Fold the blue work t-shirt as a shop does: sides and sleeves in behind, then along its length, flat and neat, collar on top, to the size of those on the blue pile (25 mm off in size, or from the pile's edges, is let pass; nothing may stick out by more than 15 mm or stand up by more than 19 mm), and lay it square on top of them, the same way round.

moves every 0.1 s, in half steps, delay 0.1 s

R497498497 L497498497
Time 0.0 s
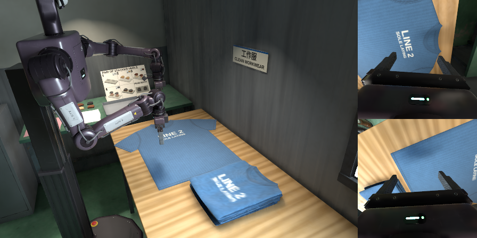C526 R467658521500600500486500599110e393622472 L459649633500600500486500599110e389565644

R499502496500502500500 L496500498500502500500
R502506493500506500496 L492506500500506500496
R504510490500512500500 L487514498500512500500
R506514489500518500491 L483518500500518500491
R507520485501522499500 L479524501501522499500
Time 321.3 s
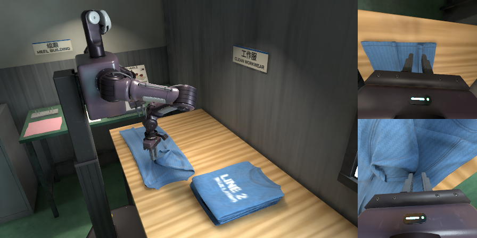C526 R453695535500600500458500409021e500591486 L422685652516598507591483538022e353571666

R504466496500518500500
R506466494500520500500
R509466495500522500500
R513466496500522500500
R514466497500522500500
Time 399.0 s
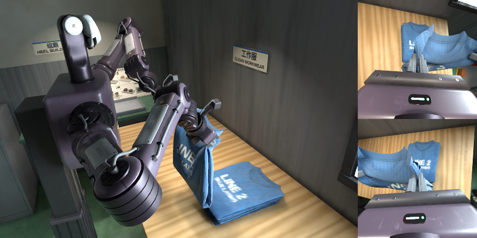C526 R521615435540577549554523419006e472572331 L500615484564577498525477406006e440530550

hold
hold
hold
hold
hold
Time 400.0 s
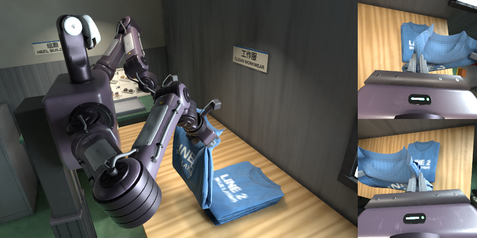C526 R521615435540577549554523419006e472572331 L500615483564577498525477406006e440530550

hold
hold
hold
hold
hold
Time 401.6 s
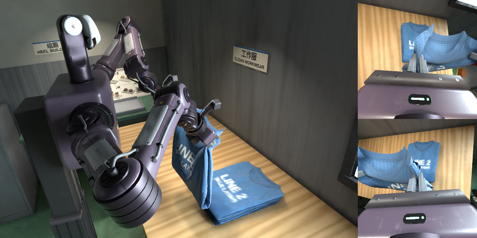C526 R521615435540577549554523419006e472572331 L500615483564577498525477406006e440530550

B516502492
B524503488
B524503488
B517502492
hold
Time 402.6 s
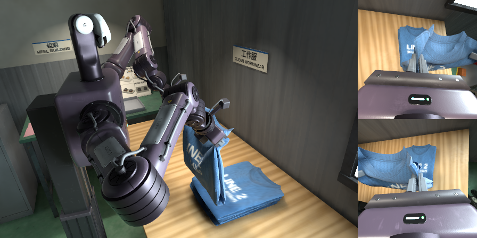C526 R529615434542577547551523417006e477572333 L509615483564577495521477405006e453530552

hold
hold
hold
hold
R496500501 L496500501
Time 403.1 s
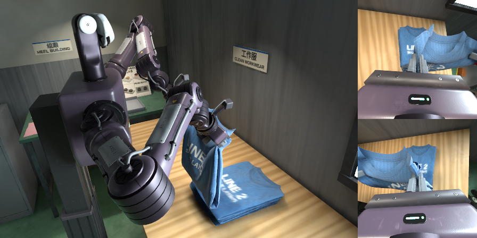C526 R530615434542577547551523417006e478572333 L510615484564577495521477405006e453530552

R501512501e506512503 L500512503e503516503
R501528501e504528502 L501528501e501532501
R499540501e501540501 L499540501e501542501
R496542501e501542501 L496542501e503544500
R496538501e501540501 L496540501e501542501
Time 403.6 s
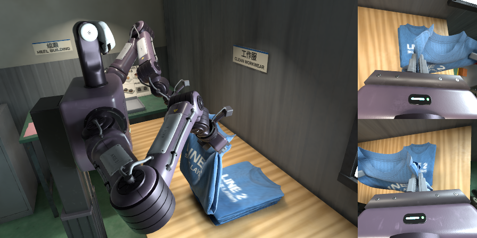C526 R530624435542577547551523417006e478580333 L511624484563577495521477405006e454538552

R496528501e504534502 L496530501e497538503
R497512500e504518502 Le497522503
hold
R497498503
hold
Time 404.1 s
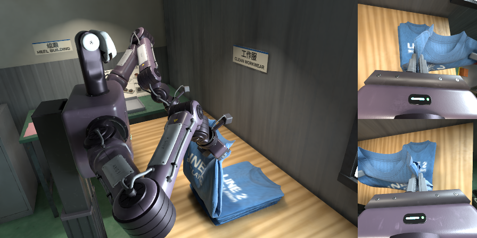C526 R530628435542577547551523417006e478585333 L511627484564577495521477405006e453542552

hold
hold
L497500500
R497498500
hold
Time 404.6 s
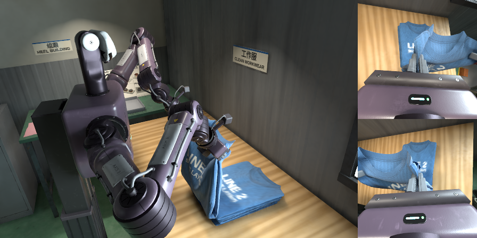C526 R530628435542577547551523417006e478585333 L511628484564577495521477405006e453542552

hold
hold
hold
hold
hold
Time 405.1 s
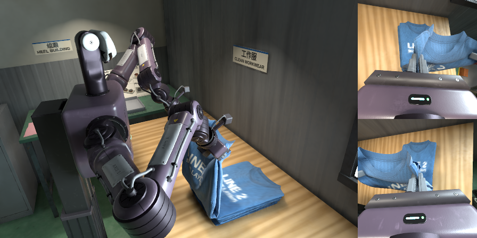C526 R530628435542577547551523417006e478585333 L511628484564577495521477405006e453542552

hold
hold
R498502504 L499502501
R501506504 L500506500
R504512504 L504510502
R504516504 L507514504
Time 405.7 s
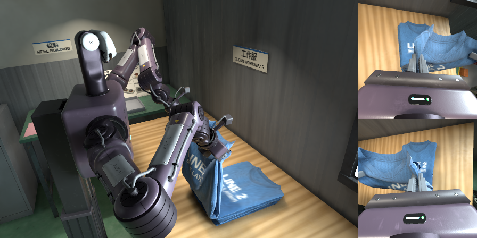C526 R531629435542577547551523417006e479585333 L512629484564577495521477405006e455543552

R507518504 L508520506500502500500
R511520506 L510524507
R513524507 L513524507
R514526509 L515526507
R515526507 L517526509
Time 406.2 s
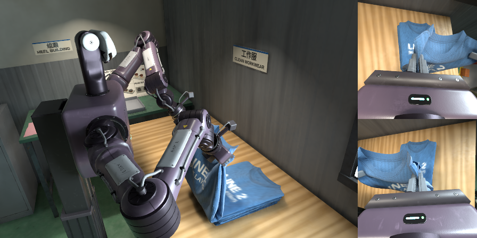C526 R535636437542578547551523417006e481586334 L516636485563577495521477405006e459548553

R520526509 L518526510
R518526510 L518526510e510516504
R518526510 L520526512
R521524510 L520524512
R521526510 L521526510
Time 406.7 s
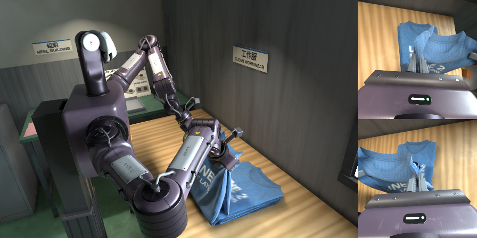C526 R541644439542578547551523417006e485588337 L522644488563577495521477405006e462552554

R521526510 L521526510
R522524512 L521524510
R521524510 L520526512
R520526509 L520526512
R521524510 L521524510
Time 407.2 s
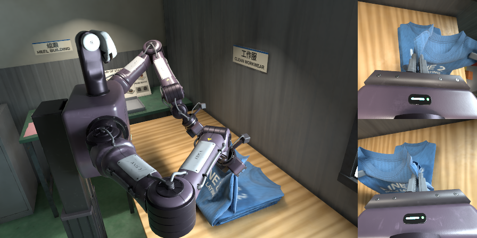C526 R548652442542578547551523417006e490591341 L529652491563577495521477405006e465558555

R521524510499502501500e525500520 L521524510499500501500
R521524510 L521526510
R521524510 L521524510499502501500
R517524509499500501500 L518522510500502503500e509512497
R517520509 L517520509
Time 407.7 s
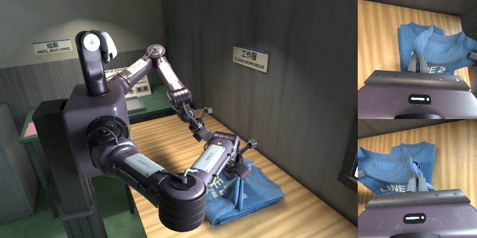C526 R555659445541579546551522417006e495592345 L535659494562579494521477405006e467563556

R515516507500500503500 L514516506
R511514506 L511514506499500501500e505524509
R507508504 L508510506e504526510
R506506503 L504506504e503522509
L500502503e500512506
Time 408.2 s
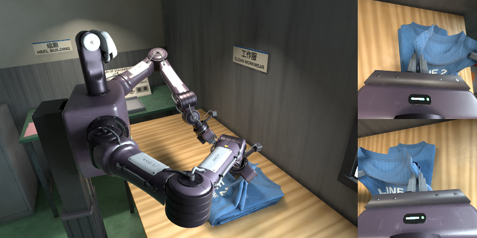C526 R558663446540579546551523417006e497593348 L539663495561579494521477405006e468568557

Le501506501
hold
hold
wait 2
R498498504
hold
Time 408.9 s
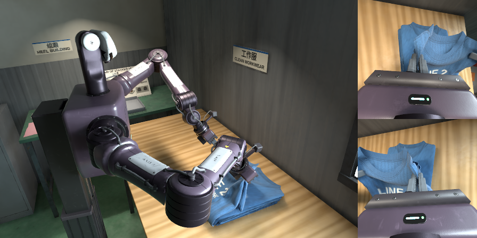C526 R558663446540579546551523417006e497593348 L539663495561579494521476405006e468568558

R499498501
hold
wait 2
R501498501499502501500 L503498503
R506498503 L507498504499500501500
R511498506499500501500 L511498506
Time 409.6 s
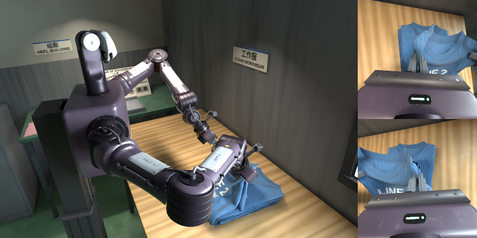C526 R559663447540580546550523417006e499593349 L540663495561579494521476405006e468569558

R515500507498500504500 L517500509500500503500
R521500510 L521502510498502504500
R524500510498500504500 L524502510498502504500
R525502512497500506500 L524502513498500504500
R525502512497502506500 L524502510497500506500
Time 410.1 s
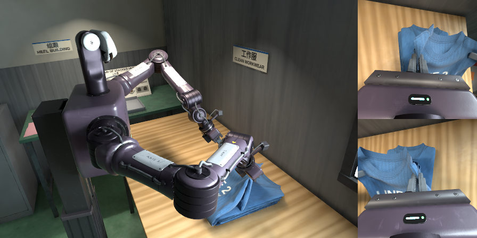C526 R565664449536582545549524416006e503592355 L546664498558581493522476405006e469570557

R524504510497502506500 L524504510497500506500
R524506510497500506500 L524506510497500506500
R524512510497500506500 L524512510497500506500
R524518510497500506500 L524518510497500506500
R524522510497500506500 L522522512498500507500
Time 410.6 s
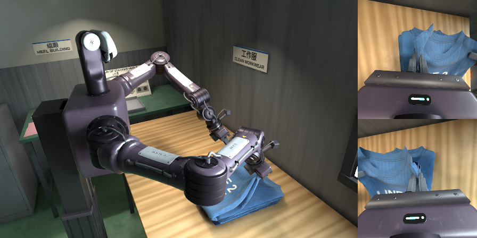C526 R573667452531585542548524416006e508593364 L553667500553585491524475406006e472573556

R521524510496502507500 L521524513497500508500
R520524509497502508500 L521524510496502507500
R518522507497500508500 L517522509496502507500
R515522507497500508500 L515522507497500508500
R513520507496502510500 L514522506496500510500
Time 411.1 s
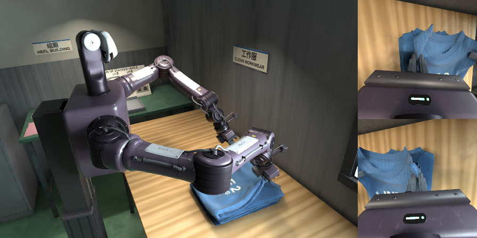C526 R579674455524588540546526415006e513595374 L560674503546588487526474407006e476577552

R513522505496502510500 L511522506496500510500e520512475
R513522505496500510500 L511522506496500510500e520514475
R508520503496500510500 L510518504496500510500
R506516503496500507500 L504516504497500508500
R501512501497500506500 L501512504497500506500
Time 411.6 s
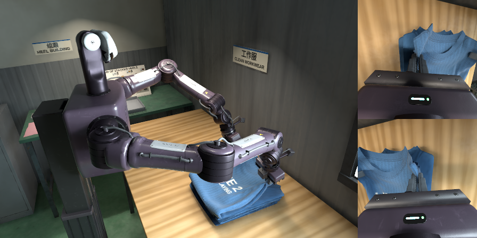C526 R583680456516592536543527414006e516596385 L564680505536592484528473408006e479581548

R500506500498502504500 L500508503498500504500
R497502500
R497500500
R497498500500500500500
hold
